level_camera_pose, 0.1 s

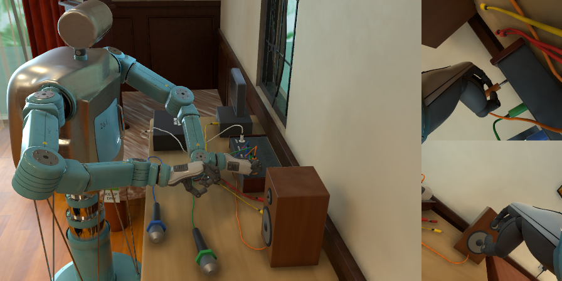R 12 668 992, 67 74 6, 74 -67 7, 14, tips 17 26 106, 17 68 108, 6 43 74. L 174 758 1307, 66 13 74, -75 4 66, 2, tips 18 -34 106, 19 -58 108, 6 -44 63. Base. Camera 862, 0 46 89, 100 -1 0
R503667498567574506574433507014t500500500i500500500m500500500 L543689577566513574425504566002t500500500i500500500m500500500 B500500500

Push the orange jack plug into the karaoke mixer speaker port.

Rm500500499 L543689577566513574425504566000t501493497i502509495
